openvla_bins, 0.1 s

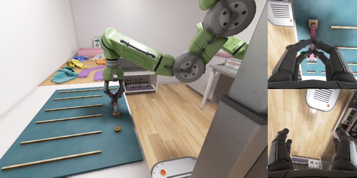R 381 -106 769, -2 90 44, -89 18 -42, 126, tips 18 -74 147, 18 74 147, -18 74 147, -18 -74 147. L -94 35 587, -2 90 44, -97 8 -21, 0, tips 18 6 145, 18 -7 145, -18 -7 145, -18 8 146. Base. Camera 370, 2 -90 -44

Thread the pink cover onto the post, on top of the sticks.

128 128 128 128 128 128 255 128 128 128 128 128 128 128 128 128 128 128 128 128 128 128 128 128 128 0 128 133 129 128 123 130 128 122 130 128 133 130 128 128 128
